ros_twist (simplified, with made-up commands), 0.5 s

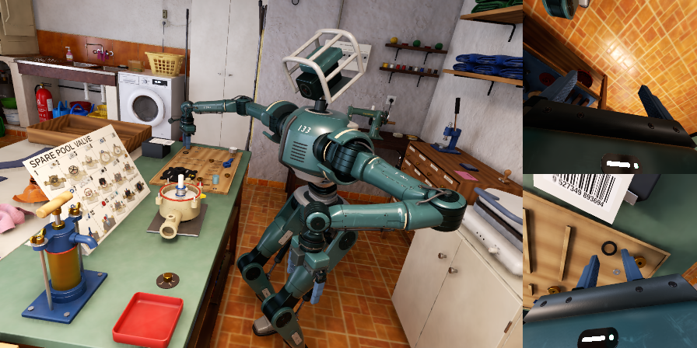R 334 -701 873, 0 0 -100, 11 -99 0, 40. L 281 403 853, 0 0 -100, 0 100 0, 110. Base. Camera 737 931 1437, -44 -81 -38, -90 43 12

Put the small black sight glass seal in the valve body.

right_twist: {linear: {x: 0.004, y: 0.001, z: -0.053}, angular: {x: 0.01, y: 0.01, z: 0.00}}
right_gripper: {position: 0.040}
left_twist: {linear: {x: 0.000, y: 0.000, z: 0.000}, angular: {x: 0.00, y: 0.00, z: 0.00}}
left_gripper: {position: 0.110}
cmd_vel: {linear: {x: 0.000, y: 0.000}, angular: {z: 0.000}}
